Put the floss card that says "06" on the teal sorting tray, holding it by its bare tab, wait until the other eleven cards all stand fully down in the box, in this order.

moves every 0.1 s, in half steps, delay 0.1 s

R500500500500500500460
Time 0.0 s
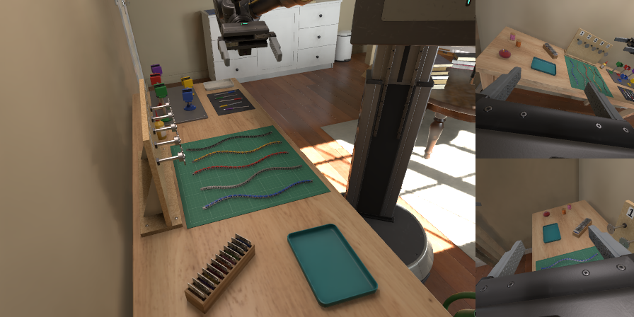C534 R506550422516530406402497482110e491547547 L624560352404527490485481597110e734569392

R492510487503504499460
R478526468506512499460
R468544444508522496460
R466556426511528495470
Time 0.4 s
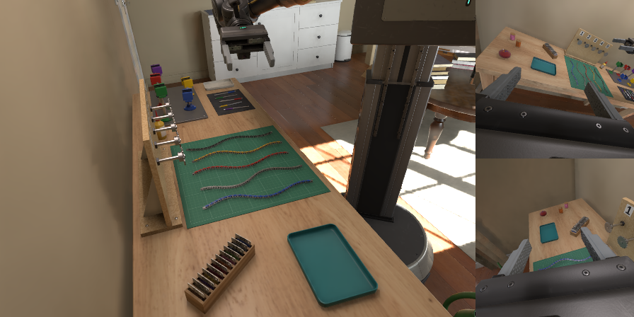C534 R502554417510533406401499489072e487546542 L624560352404527490485481597110e734569392

R475556427511528495500
R492548438512524496500
R502540451511522495500
R507534459509522497500
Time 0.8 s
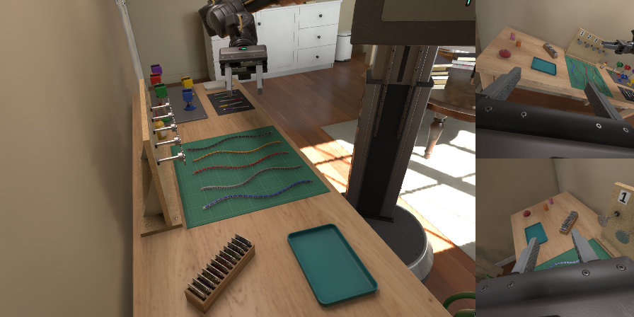C534 R500564404495540409400502506056e477542527 L623561352404527490485481597110e734569392

R508536457509524497500e492550417
R513538453511526495500e505582401
R511542445511526495500e516588385
R502552431513528495500
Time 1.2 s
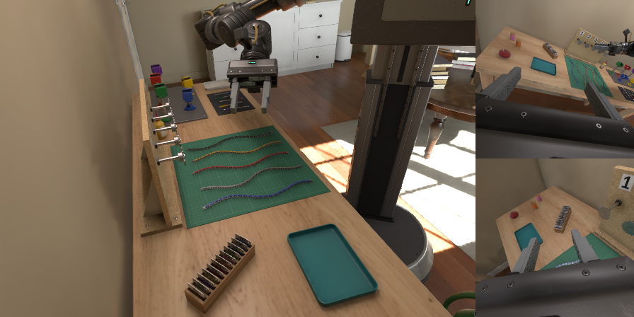C534 R501573394480547414403504525056e478555509 L623560352404527490485481597110e734569392

R495562419513532495500
R491568414513532495500
R493572415513532495500
R492572417516534494500
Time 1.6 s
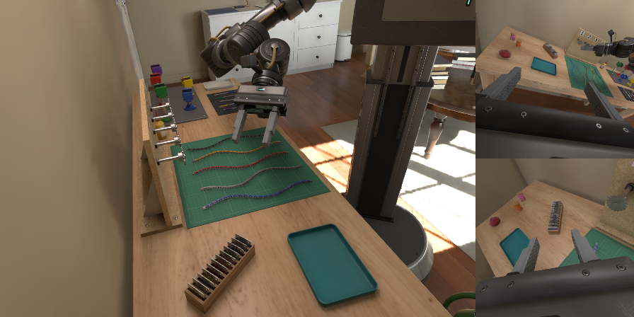C534 R500586377464555425411504546056e485567483 L624561352404527490485481597110e734569392

R492574419516534494500e561546394
R493574422516536494500
R491574428515534493500
R493564439512532494500
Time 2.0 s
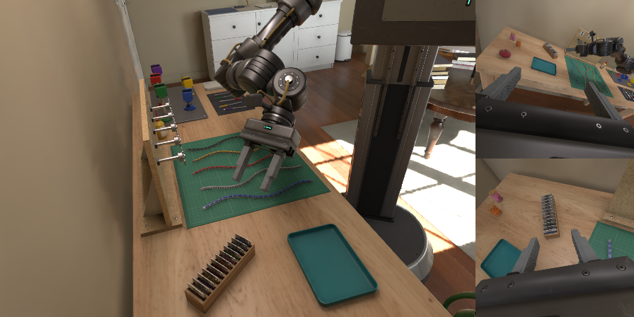C534 R498600361451564441424502565056e496573463 L624561352404527490485481597110e734569392

R494556452511526495500
R496544468509520497500
R495530479506514499500
R497514491501508498500
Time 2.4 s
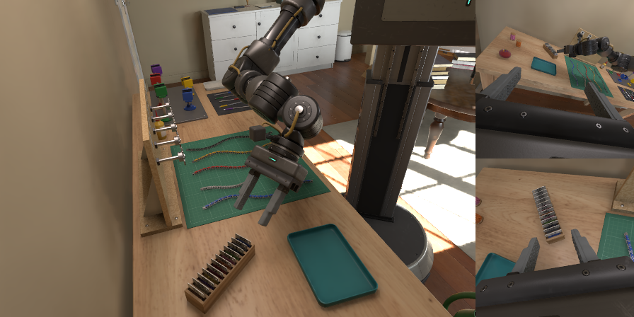C534 R498607355446568451432500574056e501572452 L624561352404527490485481597110e734569392

hold
hold
hold
hold
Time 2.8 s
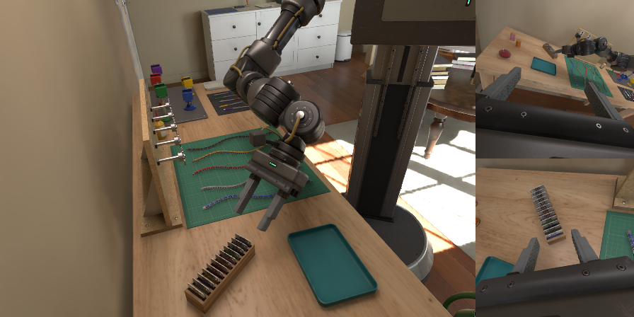C534 R497607355446568451433500574056e501572451 L624560352404527490485481597110e734569392

R483502479505492496500
R464504453511484491500
R445508428515480486500
R444514423516478484500
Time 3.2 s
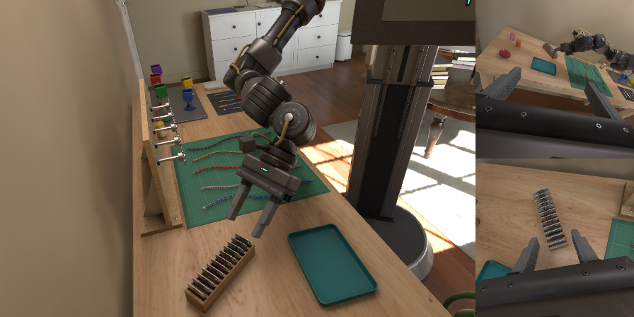C534 R490609345455575451426499567056e501568446 L624560352404527490485481597110e734569392

R451516434514480487500
R467514456508484491500
R485510480503492495500
hold
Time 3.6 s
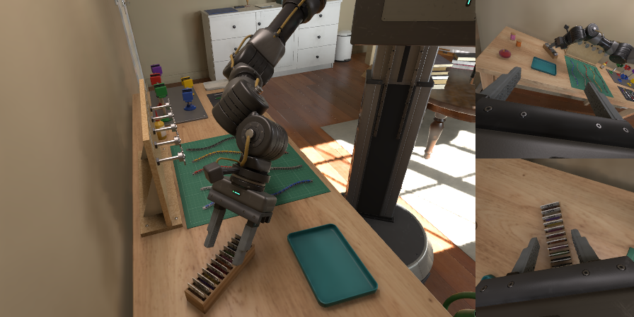C534 R484611337463580452421500561056e502560437 L624561352404527490485480597110e734569392

hold
R500500500500500500500
hold
hold
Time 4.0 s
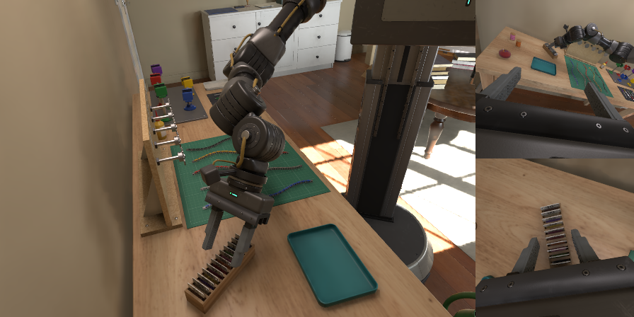C534 R484611337463580452421500561056e503560437 L624561352404527490485481597110e734569392

R500508500500500500497
R498514499500500500497
R498518499500498500497
R500512500500498500497
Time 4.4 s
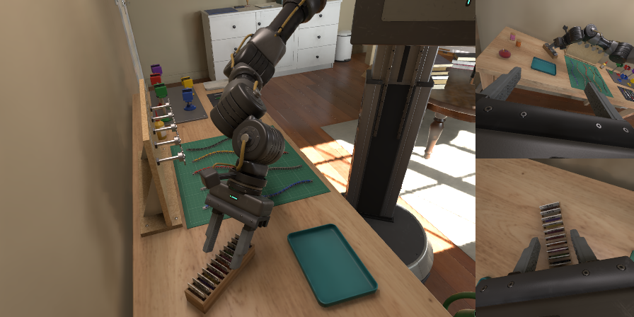C534 R484613337464580452420500560052e503560437 L624560352404527490485481597110e734569392

R502508501500500500497
R500502500500500500497
R500500500
R500498500500500500497
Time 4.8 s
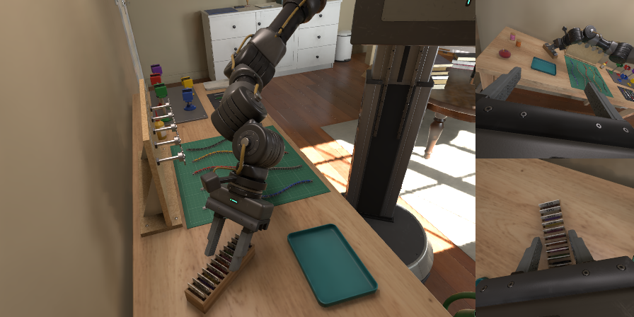C534 R484615337464580452420500560047e503560437 L624560352404527490485481597110e734569392

hold
R500500500500500500497
hold
R500500500500500500497
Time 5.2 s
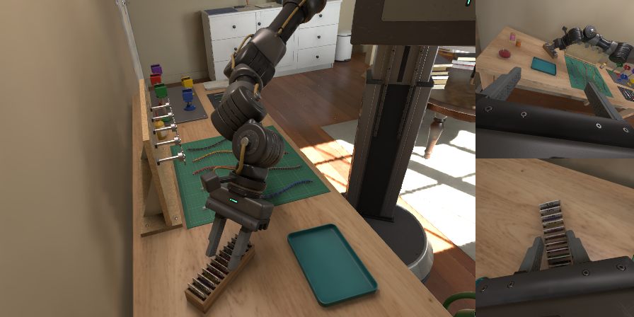C534 R484615337464580452420500560038e503560437 L624560352404527490485481597110e734569392

hold
R500500500500500500497
hold
R500500500500500500497
R500498500500500500497
R500494500500500500497
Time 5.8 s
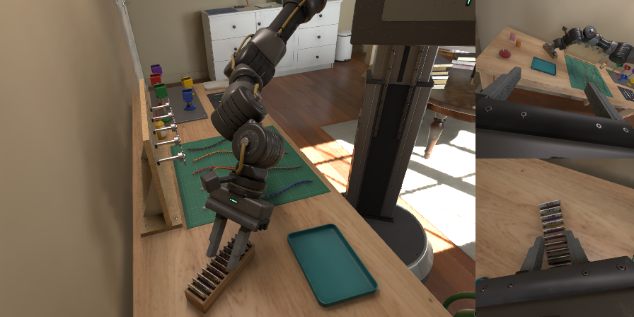C534 R484615337464580452420500560037e503560437 L624560352404527490485481597110e734569392

R500492500500500500497
R499490502500500500497
R499490502500500500497
R500488500500500500497
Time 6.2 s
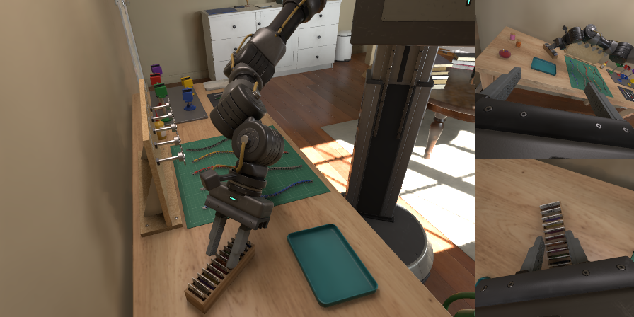C534 R484613337464580452420500560037e503560437 L624561352404527490485481597110e734569392

R500488500500500500497e503504499
R500488500500500500497
R502490501500500500497
R502488501500500500497
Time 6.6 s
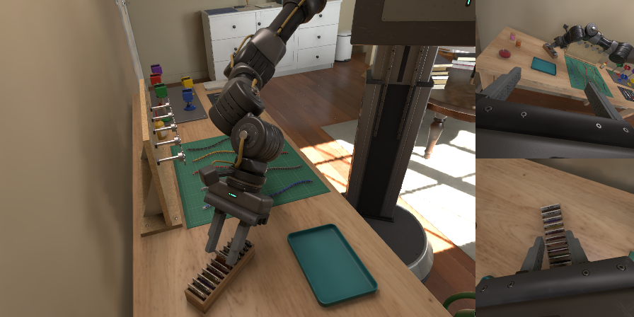C534 R484610337464580452420500560037e503560437 L624561352404527490485481597110e734569392

R500488500500500500497
R500486500500500500497
R500480500500500500497
R500472500500500500497
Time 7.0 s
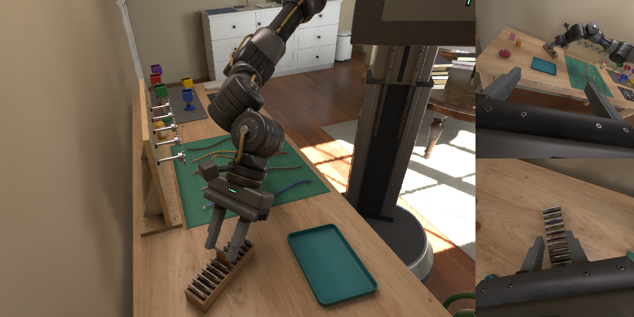C534 R484607337464580452420500560037e503560437 L624561352404527490485481597110e734569392

R500462500500500500497
R500458500
R500470500
hold
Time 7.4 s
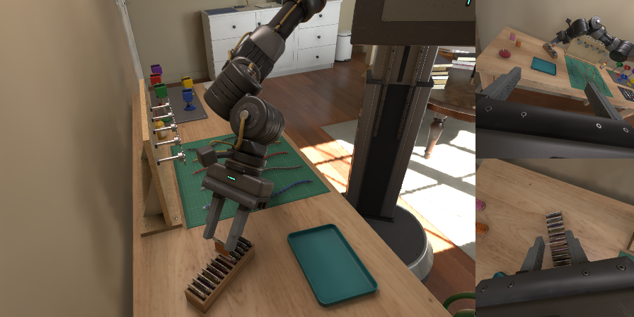C534 R484601337464580452420500560037e502557436 L624560352404527490485481597110e734569392

hold
hold
R528494505504496498500
R558492511507490497500
R592492515511480495500
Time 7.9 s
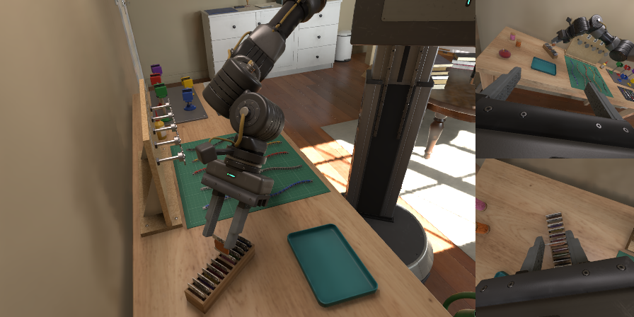C534 R489600338466581453418500558037e504558435 L623560352404527490485481597110e734569392

R606500520516476494500
R617510520520472492500
R614516518520472492500
R591514512515476493500e513470470
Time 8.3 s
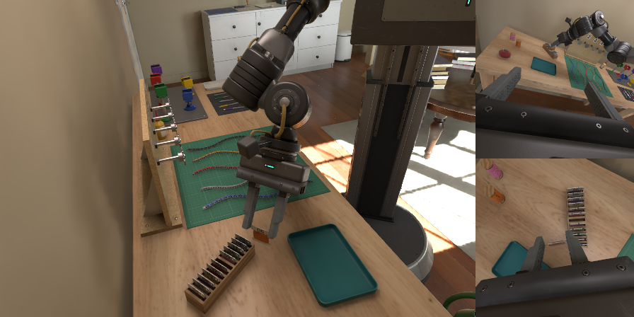C534 R510601341477587457409498542037e512561429 L624561352404527490485481597110e734569392

R560514512512482494500e485452480
R540514513511486495500e479452485
R540516513511488495500e492468487
R540512508509488497500e497472486
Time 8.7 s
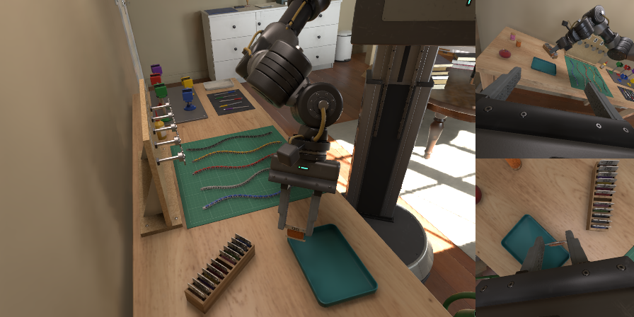C534 R520603343484590460406498533037e510553426 L623561352404527490485481597110e734569392

R554520513512482496500e504476483
R572528516517476493500e515480479
R572530516517474493500e518482478
R555526511515478493500e515482481
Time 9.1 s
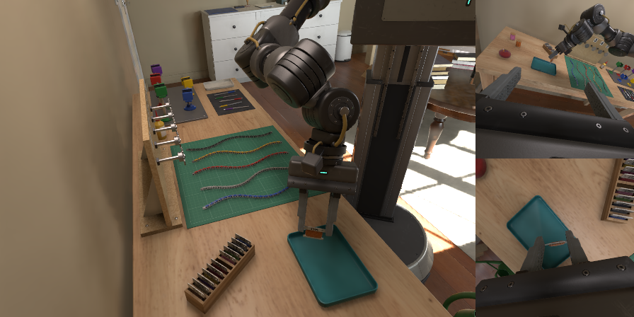C534 R533609346493594468402499519037e512549422 L624560352404527490485481597110e734569392

R529516508508486496500e507488490
R512506504
hold
hold
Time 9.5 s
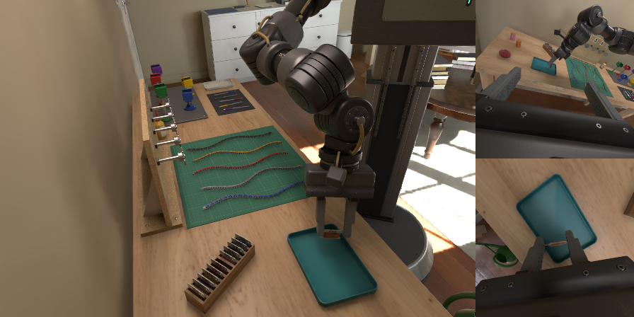C534 R537611347496596471401500512037e513547420 L624561352404527490485481597110e734569392

R500500500
R501506498
R499520494e502498497
R499532487e505494493
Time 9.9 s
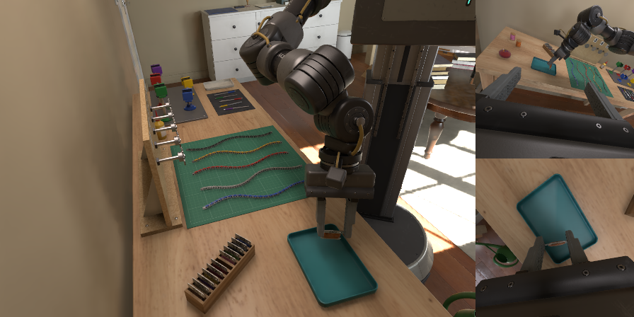C534 R537612346496596471401500513037e513547420 L624561352404527490485481597110e734569392

R497530476
R498522472
R497518473
R497520476500500500508
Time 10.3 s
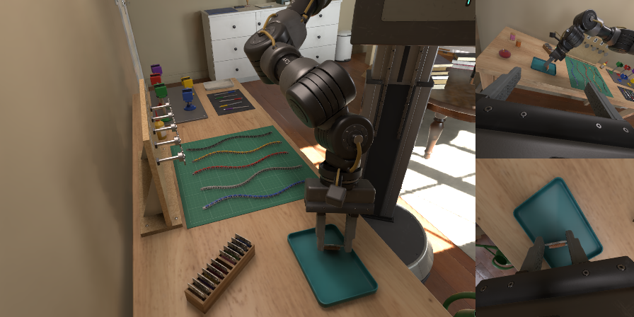C534 R536617341497596471401500512038e517546418 L624560352404527490485481597110e734569392

R498524479
R498526482
R497526486
R497520491
